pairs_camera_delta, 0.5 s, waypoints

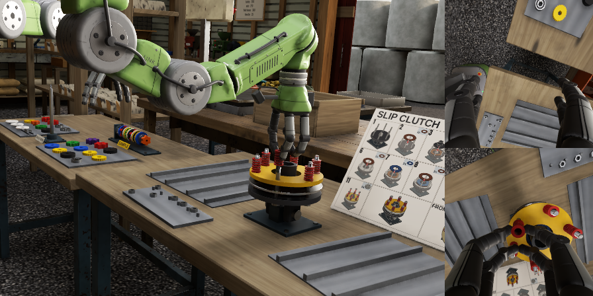R 144 9 1095, -5 97 22, -33 -22 92, 16, tips 18 -16 146, 18 15 146, -18 6 143, -18 -7 143. L -369 -155 1572, -6 97 22, 56 -15 81, 126, tips 19 74 147, 18 -74 147, -18 -74 146, -18 74 147. Base. Camera 1250, 6 -97 -22

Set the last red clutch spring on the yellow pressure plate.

R: position x=-3 y=+35 z=+8 grip=-15 thumb thumb_x=+0 thumb_y=+9 thumb_z=-3 index index_x=-1 index_y=-13 index_z=-5 middle middle_x=+0 middle_y=-3 middle_z=-1 ring ring_x=+0 ring_y=+3 ring_z=-2 | L: position x=+0 y=+0 z=+0 thumb thumb_x=+0 thumb_y=-1 thumb_z=+1 index index_x=+0 index_y=+1 index_z=+0 middle middle_x=+0 middle_y=+0 middle_z=+0 ring ring_x=+0 ring_y=+1 ring_z=-1 | base forward=+0 left=+0 turn_left=+0.0
